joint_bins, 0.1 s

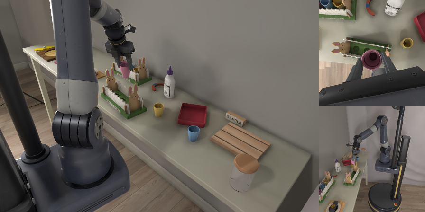R joints -48 20 94 -8 50 22, 384 322 1065, 27 14 -95, 50 -87 1, 47. Torso joints 534. Base. Camera -64 -529 1501, 50 66 -56, 81 -59 2

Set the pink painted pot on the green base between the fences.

122 138 122 127 124 130 103 128 128 128 128
